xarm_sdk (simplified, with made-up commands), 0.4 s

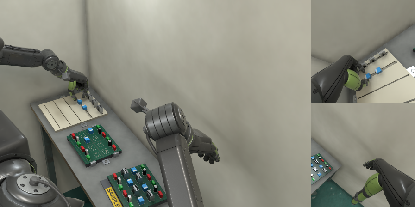R 411 -268 309, 0 0 -100, 100 0 0, 96, tips 15 -12 123, 21 106 124, 4 106 125, -13 107 122, -28 104 102. L 559 450 45, -1 0 -100, -99 11 1, 12, tips 15 -28 125, 16 -66 126, 6 -44 74, -10 -40 66, -21 -39 59. Base. Camera -88 -646 940, 57 57 -59, 73 -68 6
right.set_servo_cartesian([410.8, -268.2, 309.0, -179.9, 0.0, 90.0])
right.set_gripper_position(850)
right.move_thumb(15.0, -12.0, 123.1)
right.move_index(21.1, 105.6, 124.2)
right.move_middle(4.0, 106.3, 125.3)
right.move_ring(-12.5, 106.7, 121.6)
right.move_little(-28.1, 104.4, 102.2)
left.set_servo_cartesian([559.4, 450.3, 45.1, 179.6, -0.2, -96.2])
left.set_gripper_position(102)
left.move_thumb(15.0, -28.0, 124.6)
left.move_index(15.7, -65.5, 126.0)
left.move_middle(6.3, -43.5, 74.3)
left.move_ring(-9.7, -40.4, 65.7)
left.move_little(-21.4, -39.2, 59.5)
base.move(0.0, 0.0, 0.0)

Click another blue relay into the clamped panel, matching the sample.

right.set_servo_cartesian([411.0, -268.2, 308.9, -179.9, -0.1, 90.0])
left.set_servo_cartesian([559.5, 449.9, 38.5, 179.5, -0.1, -97.0])
left.set_gripper_position(103)
left.move_thumb(14.9, -27.7, 124.3)
left.move_index(14.9, -66.1, 125.6)
left.move_middle(6.3, -43.4, 74.7)
left.move_ring(-9.8, -40.1, 65.5)
left.move_little(-21.0, -39.3, 59.2)
